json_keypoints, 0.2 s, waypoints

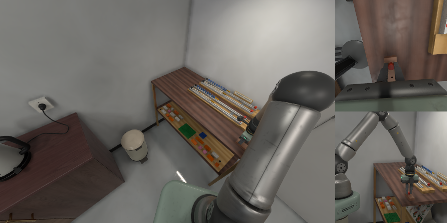R 472 -185 852, 0 0 -100, 80 -59 0, 16. Base. Camera 7 171 1545, 63 18 -75, 27 -96 0
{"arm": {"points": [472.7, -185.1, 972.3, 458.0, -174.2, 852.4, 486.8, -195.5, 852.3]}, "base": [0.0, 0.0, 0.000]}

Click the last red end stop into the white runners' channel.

{"arm": {"points": [472.6, -185.1, 976.7, 464.4, -179.0, 856.8, 480.5, -190.8, 856.7]}}
